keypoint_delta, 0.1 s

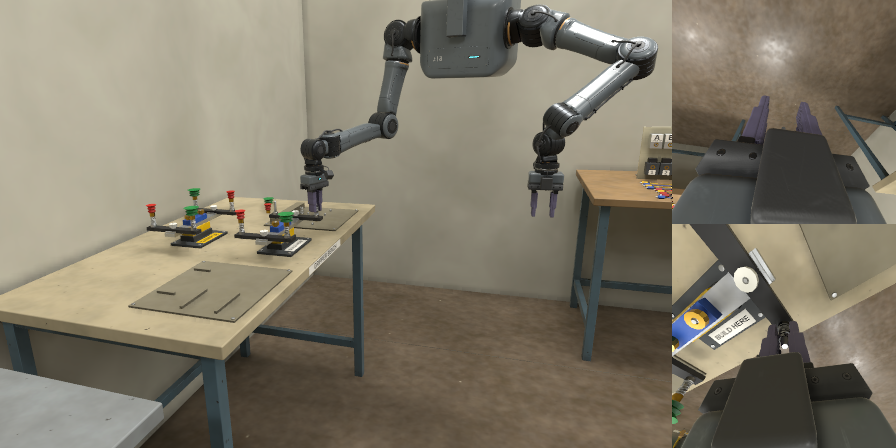R -85 439 1727, 0 100 1, 66 0 75, 17. L 616 407 1471, 0 100 0, -96 0 29, 41. Base. Camera 544, -1 28 96, 100 3 0

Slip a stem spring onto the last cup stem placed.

R500500500493500492507500508 L500500500 B500500500
